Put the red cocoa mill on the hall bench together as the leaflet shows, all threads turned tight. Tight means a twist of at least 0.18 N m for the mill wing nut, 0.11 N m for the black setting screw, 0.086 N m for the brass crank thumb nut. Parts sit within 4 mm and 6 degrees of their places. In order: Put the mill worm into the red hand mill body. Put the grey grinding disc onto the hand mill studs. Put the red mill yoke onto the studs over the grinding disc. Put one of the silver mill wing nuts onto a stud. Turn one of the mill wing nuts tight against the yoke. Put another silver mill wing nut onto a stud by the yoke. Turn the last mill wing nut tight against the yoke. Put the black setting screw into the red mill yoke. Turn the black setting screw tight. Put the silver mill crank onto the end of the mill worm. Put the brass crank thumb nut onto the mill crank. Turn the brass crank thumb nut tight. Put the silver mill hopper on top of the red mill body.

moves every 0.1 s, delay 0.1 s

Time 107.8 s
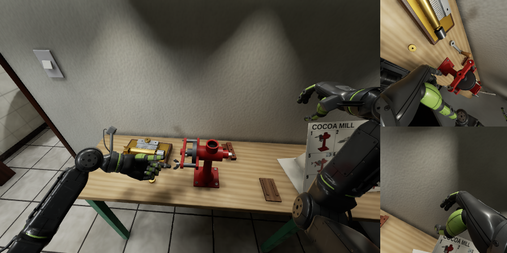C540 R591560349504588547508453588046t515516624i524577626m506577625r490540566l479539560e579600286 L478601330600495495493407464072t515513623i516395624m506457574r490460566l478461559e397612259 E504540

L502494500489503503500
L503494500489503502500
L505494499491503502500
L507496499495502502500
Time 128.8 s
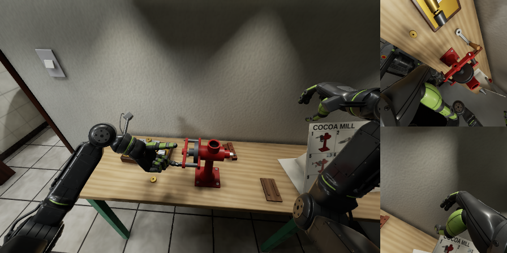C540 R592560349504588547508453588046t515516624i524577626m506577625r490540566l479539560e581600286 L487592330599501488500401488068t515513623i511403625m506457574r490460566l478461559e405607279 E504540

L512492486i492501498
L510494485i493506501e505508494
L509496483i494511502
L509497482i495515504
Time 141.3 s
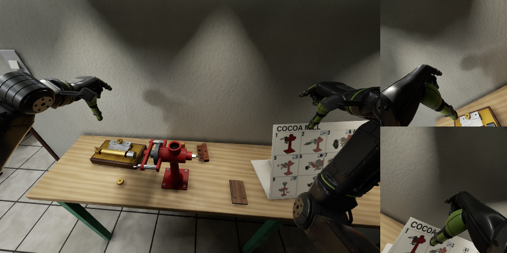C540 R591560349504588547508453588070t515488623i515602625m506544574r490540566l479539560e576600286 L426560363504588547492547412072t515513623i515394624m506457574r490460566l478461559e376576276 E504540

B509436501
B509434501
B509433501
B510432501
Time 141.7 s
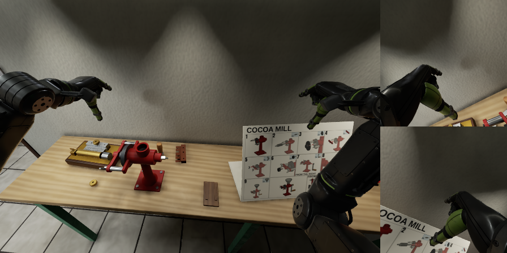C540 R591560349504588547508453588070t515488623i515602625m506544574r490540566l479539560e576600286 L426560363504588547492547412072t515513623i515394624m506457574r490460566l478461559e375576276 E504540

B510432501
B510433501
B509434501
B509436501
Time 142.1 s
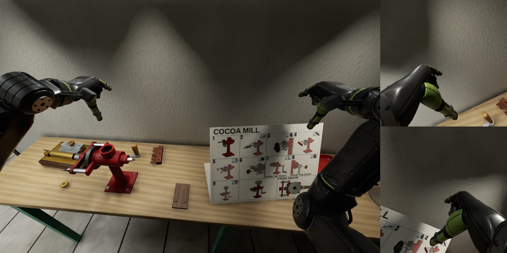C540 R591560349504588547508453588070t515488623i515602625m506544574r490540566l479539560e575600286 L426560363504588547492547412072t515513623i515394624m506457574r490460566l478461559e374576276 E504540

B508439501
B508443500
B508447500
B507451501
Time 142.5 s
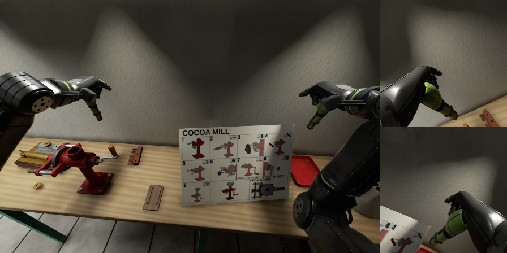C540 R591560349504588547508453588070t515488623i515602625m506544574r490540566l479539560e576600286 L426560363503588547492547412072t515513623i515394624m506457574r490460566l478461559e375575276 E504540

B506456501
B505461501
B505467500
B504474500
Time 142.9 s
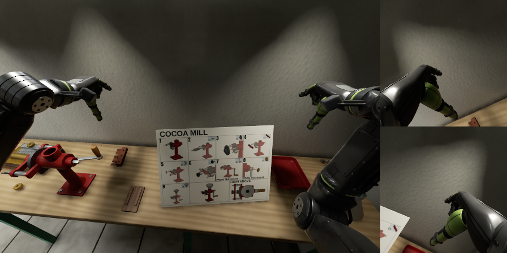C540 R591560349504588547508453588070t515488623i515602625m506544574r490540566l479539560e577599286 L426560363503588547492547412072t515513623i515394624m506457574r490460566l478461559e376575276 E504540

B503480500
B502486501
B501493500
hold
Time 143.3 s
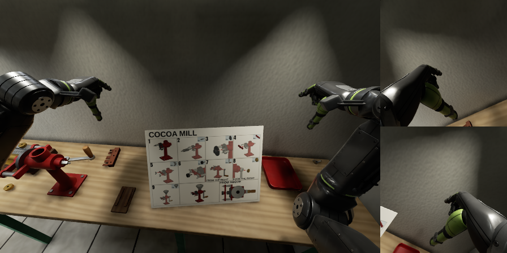C540 R591560349504588547508453588070t515488623i515602625m506544574r490540566l479539560e578599286 L426560363503588547492547412072t515513623i515394624m506457574r490460566l478461559e377575276 E504540

hold
hold
hold
hold
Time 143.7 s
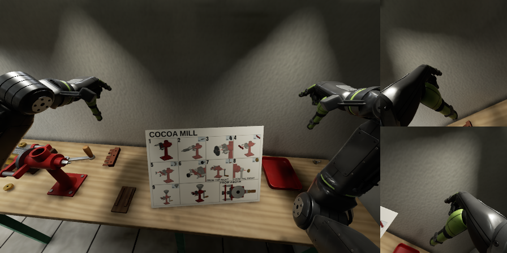C540 R591560349504588547508453588070t515488623i515602625m506544574r490540566l479539560e580600286 L426560363504588547492547412072t515513623i515394624m506457574r490460566l478461559e379575276 E504540

hold
hold
hold
hold
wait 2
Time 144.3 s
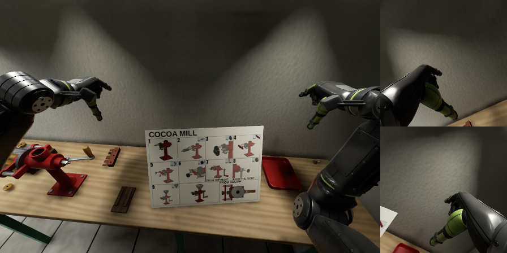C540 R591560349504588547508453588070t515488623i515602625m506544574r490540566l479539560e579600286 L426560363504588547492547412072t515513623i515394624m506457574r490460566l478461559e378575276 E504540

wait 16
R510509500499500499500t500516501i499489500
R520520501497499498500
R529530502496498498500t500514501i500490500
R534536503495499497500t500511500i500490500
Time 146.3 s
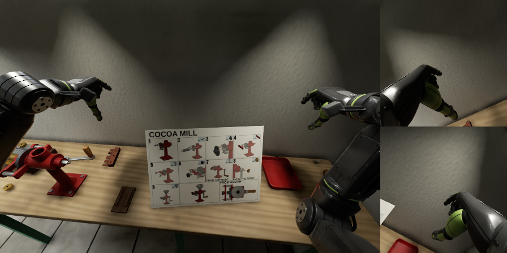C540 R597566350506590544506456590050t515502624i515591626m506544574r490540566l479539560e581602284 L426560363504588547492547412072t515513623i515394624m506457574r490460566l478461559e379575276 E504540

R536539503495499496500t500513500i500488500
R536538503495498496500t500513500i500489500
R536538503495498497500t500511500i500489500
R536539503495499497500t500509500i500488500e508506486
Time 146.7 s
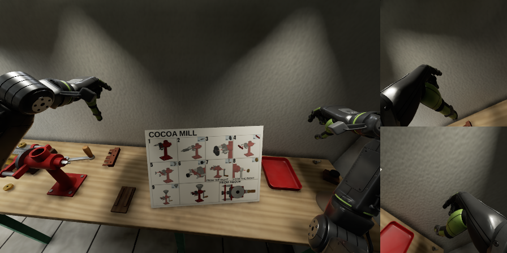C540 R612584351509593536501463593031t515516625i515579626m506544574r490540566l479539560e586607275 L426560363504588547492547412072t515513623i515394624m506457574r490460566l478461559e378576276 E504540

R536539503495499496500t500509500i500492500e508504488
R536538503495499496500t500502500i500494500e510501489
R536538503495499496500t500503500i500497500e512499491
R536538503495498496500t500502499i500495499e512497493
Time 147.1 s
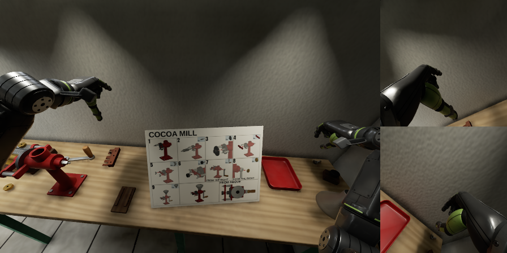C540 R628601352513595529498471596018t515523625i515569626m507544574r490540566l479539560e590609269 L426560363504588547492547412072t515513623i515394624m506457574r490460566l478461559e378576276 E504540

R535538503495498496500t501511497i502488497m500500498r500500498l500500498
R535538503495499496500t500502500i500499500m499500500r499500500l500500499
R533540504495499497500i500503501r500500501l500499500
R530539504496499497500m500500501l500500501
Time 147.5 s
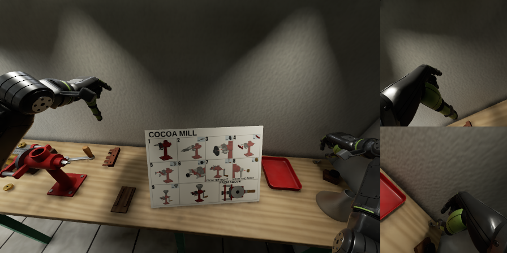C540 R644619353517596521494480598009t515529623i516563625m506544574r490540565l479539559e596606267 L426560363504588547492547412072t515513623i515394624m506457574r490460566l478461559e378575276 E504540

R520532504
R509523504
R502511502
hold
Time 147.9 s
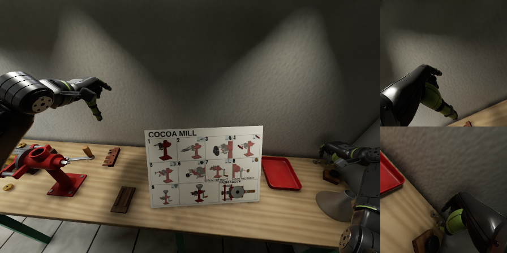C540 R652633355519596518492483598014t515526624i516567626m506544574r490540566l479539560e599603267 L426560363504588547492547412072t515513623i515394624m506457574r490460566l478461559e378575276 E504540

hold
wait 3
R499499500
hold
hold
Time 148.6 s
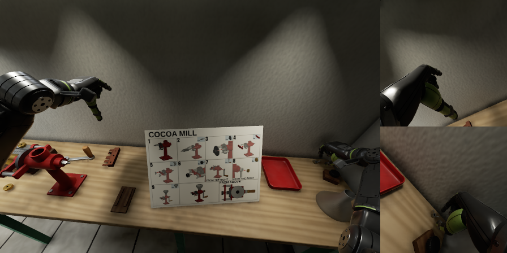C540 R651633355519596519492482598014t515526624i516567626m506544574r490540566l479539560e598603268 L426560363504588547492547412072t515513623i515394624m506457574r490460566l478461559e378575276 E504540

R499498499
hold
hold
R502506502501504500500t500502500i499498500
R504512505502508500500
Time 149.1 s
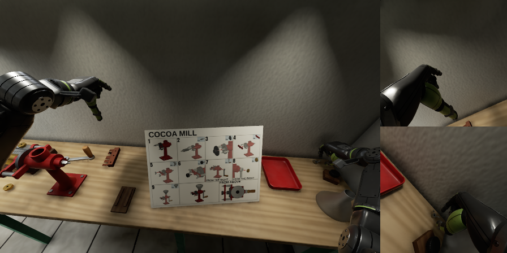C540 R651632355519596519492482598014t515526624i516567626m506544574r490540566l479539560e598603268 L426560363504588547492547412072t515513623i515394624m506457574r490460566l478461559e378575276 E504540

R505515506502509500500
R507513505502508499500
R507512506501505499500
R507511506
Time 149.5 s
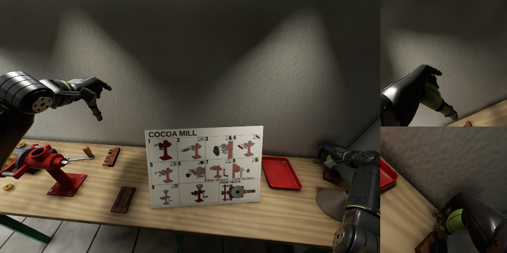C540 R654639358522596519504480598011t515528624i515565626m506544574r490540566l479539560e596604269 L426560363504588547492547412072t515513623i515394624m506457574r490460566l478461559e378575276 E504540

R505507503
hold
hold
hold
